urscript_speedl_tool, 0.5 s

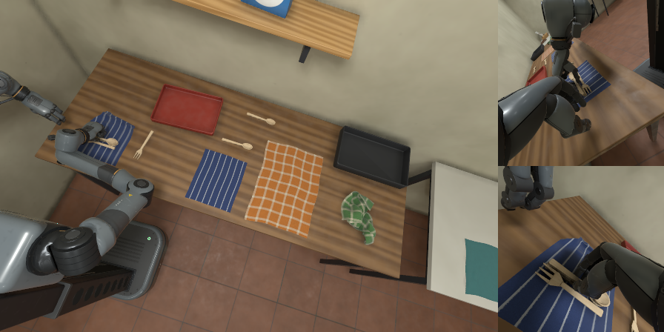R -580 1119 512, 0 100 0, 23 0 97, 7, tips 17 35 124, 25 58 124, 6 57 124, -13 42 58. L -747 1059 559, 1 100 -1, -94 1 33, 26, tips 17 -26 123, 25 -68 124, 6 -68 124, -13 -40 66. Base. Camera 1146, 11 94 33, 99 -11 0

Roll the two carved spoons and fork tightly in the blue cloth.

speedl(in_tool([0.000, 0.000, 0.000, 0.00, 0.00, 0.00]), a=5) # right
rq_move(221) # right
set_thumb([-0.001, -0.018, 0.003]) # right
set_index([0.000, 0.012, 0.003]) # right
set_middle([0.000, 0.011, 0.001]) # right
set_ring([0.000, 0.000, 0.000]) # right
speedl(in_tool([0.000, 0.000, 0.000, 0.00, 0.00, 0.00]), a=5) # left
rq_move(186) # left
set_thumb([0.000, 0.000, 0.000]) # left
set_index([0.000, 0.000, 0.000]) # left
set_middle([0.000, 0.000, 0.000]) # left
set_ring([0.000, 0.000, 0.000]) # left
set_base([0.000, 0.000, 0.000])
